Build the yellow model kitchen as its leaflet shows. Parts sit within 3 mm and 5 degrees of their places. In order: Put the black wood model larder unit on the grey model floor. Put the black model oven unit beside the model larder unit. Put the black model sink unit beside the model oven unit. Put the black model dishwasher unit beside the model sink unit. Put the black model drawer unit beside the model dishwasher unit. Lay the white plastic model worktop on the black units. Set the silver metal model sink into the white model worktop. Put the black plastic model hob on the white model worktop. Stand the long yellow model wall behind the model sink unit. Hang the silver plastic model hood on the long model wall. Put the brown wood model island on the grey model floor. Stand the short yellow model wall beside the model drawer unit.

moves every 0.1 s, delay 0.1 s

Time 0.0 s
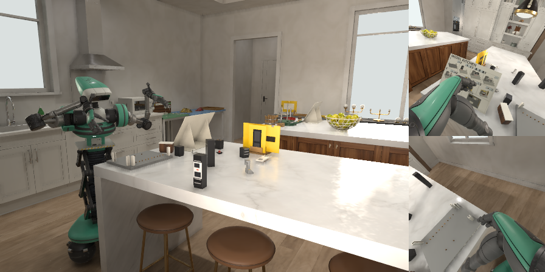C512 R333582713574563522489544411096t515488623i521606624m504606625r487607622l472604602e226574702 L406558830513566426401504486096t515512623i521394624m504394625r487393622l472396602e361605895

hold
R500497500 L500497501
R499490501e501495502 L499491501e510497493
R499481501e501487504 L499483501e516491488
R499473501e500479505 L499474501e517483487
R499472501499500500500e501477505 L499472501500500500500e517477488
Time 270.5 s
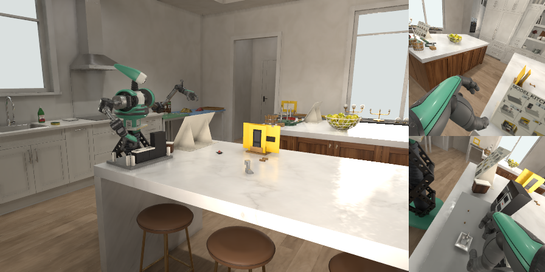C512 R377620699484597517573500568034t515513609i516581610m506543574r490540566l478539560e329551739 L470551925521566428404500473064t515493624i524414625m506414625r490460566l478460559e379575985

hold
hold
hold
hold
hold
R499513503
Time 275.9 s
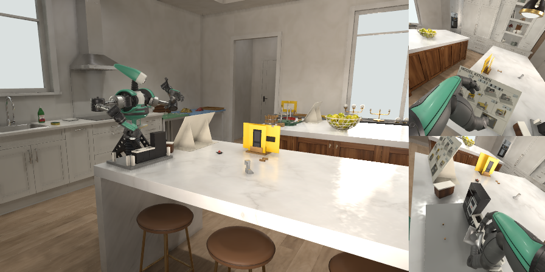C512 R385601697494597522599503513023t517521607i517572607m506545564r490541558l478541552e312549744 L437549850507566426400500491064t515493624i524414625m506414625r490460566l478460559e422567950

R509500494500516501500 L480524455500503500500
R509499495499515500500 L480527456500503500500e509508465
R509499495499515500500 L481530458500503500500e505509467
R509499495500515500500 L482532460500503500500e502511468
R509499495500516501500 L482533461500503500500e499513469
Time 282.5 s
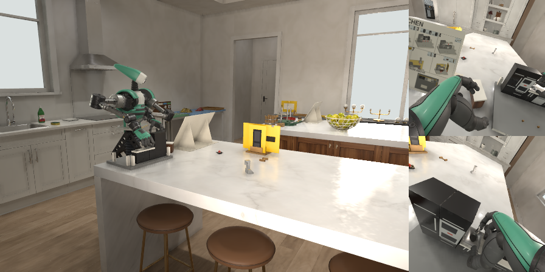C512 R409615700513598518579501439026t516519607i517574608m506545564r490541558l478541552e312543744 L406604779494567426400500508064t515493624i524414625m506414625r490460566l478460559e415585894

Rm500500506l501497503
Ri499504502m500500506r500499506l501498505
Ri499501500m500500505
Rm500499504r499500504l500500503
Rr500500502l500500503
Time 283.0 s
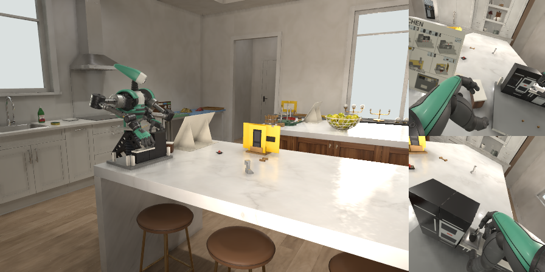C512 R409615700513598518579501439034t515513610i515580610m506543574r490540564l479539558e312543744 L406604779494567426400500508064t515493624i524414625m506414625r490460566l478460559e415585894

Rr500500502l500500502
hold
hold
R499492500 L504492510500499500500
R498485499 L509483520
R497478499 L515474531499498500500e514493525
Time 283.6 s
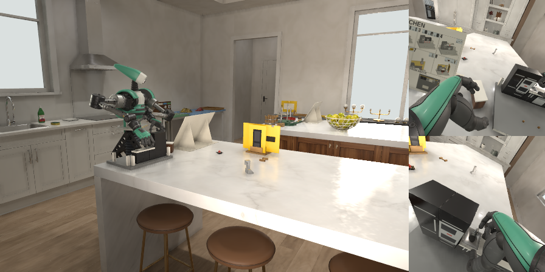C512 R408611699513598518579501439034t515513610i515580610m506543574r490540566l479539559e312543745 L408600784495567426400500507064t515493624i524414625m506414625r490460566l478460559e417584897

R497475499 L517470537499497500500e515490529
R497472501e493500504 L519468540500497500500e514489531
R497470503e492500504 L519467540500497500500e513489532
R496470506 L519467540500497500500e511489532
R496469509 L519466540500497500500e509489532
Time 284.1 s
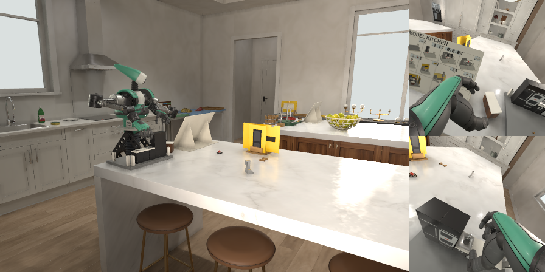C512 R407598700513598517579501439034t515513610i515580610m506543574r490540566l479539559e308542747 L416585802499566425400500502064t515493624i524414625m506414625r490460566l478460559e424579913

R496469512 L519466540500497500500e507488533
R496469512 L519467540500497500500e505487533
R496469512 L519467541500497500500e504487534
R496470512 L519468541500497500500e502488535
R496471512 L520470542500497500500e499489537
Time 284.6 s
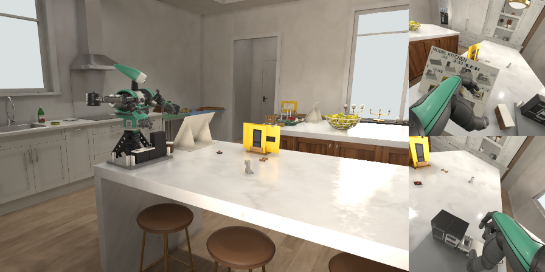C512 R405583706513598517579501439034t515513610i515580610m506543574r490540566l479539559e303540749 L426569823503566425400500496064t515493624i524414625m506414625r490460566l478460559e426573931

R496471511 L520472543500497500500e495489539
R496473510 L521477545500496500500e492491543
R497476509 L522480546500496500500e488492545
R497480508 L522484548500497500500
R498482507 L523487549500497500500
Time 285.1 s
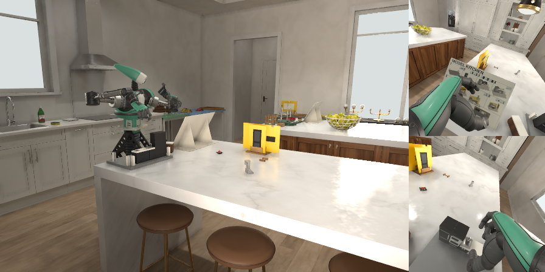C512 R403570711513598517579500439034t515513610i515580610m506543574r490540566l479539559e301539751 L437557846507566425400500490064t515493624i524414625m506414625r490460566l478460559e421568953

R498485506 L523493549500496500500
R498488505 L524497549499496500500
R499493503 L523502550499496500500e457491551
R499497501 L523505550500496500500e453485549
L523509549500496500500
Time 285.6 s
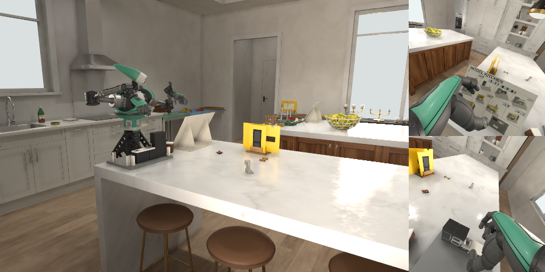C512 R402565713512598517579501439034t515513610i515580610m506543574r490540566l479539559e301539751 L450557874512565425401500483064t515493624i524414625m506414625r490460566l478460559e401565977

L523512549500496500500
L523513549500496499500
L522513548500497499500
L522514548500497500500
L522514548500496500500
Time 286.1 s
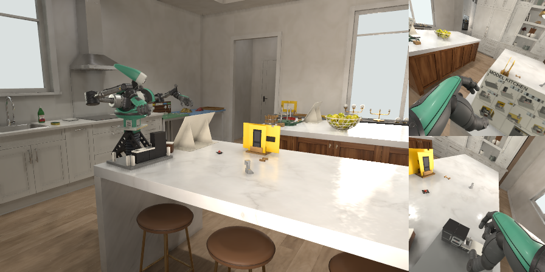C512 R402565713512598517579501439034t515513610i515580610m506543574r490540566l479539559e301539751 L460563896516565426402500478064t515493624i524414625m506414625r490460566l478460559e375546992

L521512544500496500500
L518511538500497500500e483481500
L515509530500497500500
L511506523
L506504513
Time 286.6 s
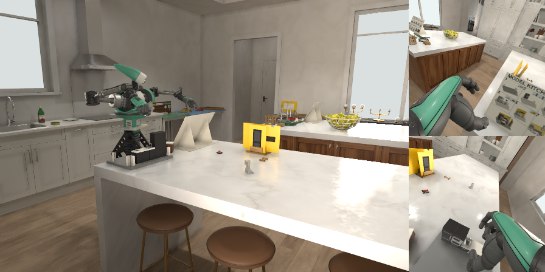C512 R402565713512598517579501439034t515513610i515580610m506543574r490540566l479539559e301539751 L469569915520565427404500473064t515493624i524414625m506414625r490460566l478460559e366535993

R500500500 L502501505
hold
hold
hold
B498499505
B495497515
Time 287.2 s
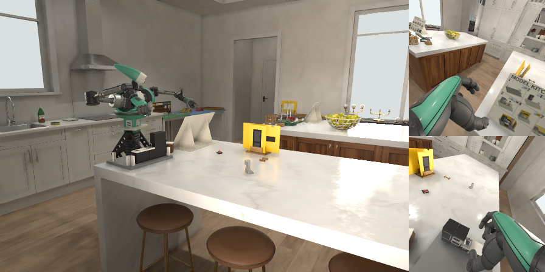C512 R402565713512598517579501439034t515513610i515580610m506543574r490540566l479539559e301539751 L469569915520565427404500473064t515493624i524414625m506414625r490460566l478460559e365535993

B492495527
B488493538
B485491548
B482489557
B480488565
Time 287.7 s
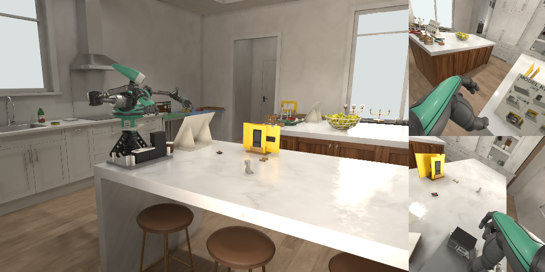C512 R417565719510598519587501451034t515513610i515580610m506543574r490540566l479539559e311539743 L454569929531565430409500459064t515493624i524414625m506414625r490460566l478460559e340535991

B478487572
B476485578
B475484582
B474483585
B475483585
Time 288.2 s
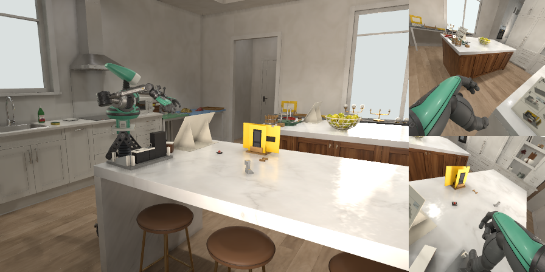C512 R444565740504598521598501480034t515513610i515580610m506543574r490540566l479539559e333539732 L415569952550565443425500434064t515493624i524414625m506414625r490460566l478460559e294535978

B475483584
B475484582
B476486578
B478487572
B480488565
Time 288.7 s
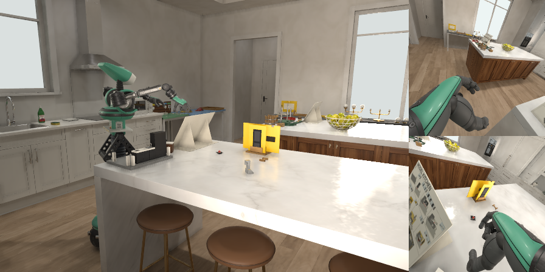C512 R462565765498598521600501507034t515513610i515580610m506543574r490540566l479539559e359539727 L377569961564565459446500416064t515493624i524414625m506414625r490460566l478460559e252535953

B482489557
B485491548
B489493537
B492495527
B496497515
